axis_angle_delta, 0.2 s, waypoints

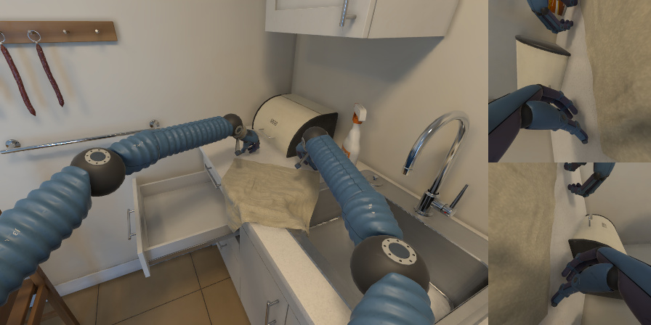R 1158 -127 928, 40 -35 -85, 71 71 4, 38, tips 15 15 144, 23 68 142, 6 68 142, -11 68 137. L 1160 178 931, 39 36 -85, -71 70 -3, 37, tips 15 -16 144, 23 -67 142, 6 -67 142, -11 -68 137. Camera 241 -167 1457, 80 31 -51, 36 -93 0

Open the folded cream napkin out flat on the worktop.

right position: -0.1 0.0 0.5; rotation: -0.75 0.56 -0.35 0.1; gripper: 3.8; thumb: 0.0 0.0 0.0; index: 0.0 0.2 0.1; middle: 0.0 0.0 0.0; ring: 0.0 -0.1 0.0
left position: 0.0 0.1 0.6; thumb: -0.1 0.0 0.0; index: 0.0 0.0 0.0; middle: 0.0 0.0 0.0; ring: 0.0 0.0 0.0
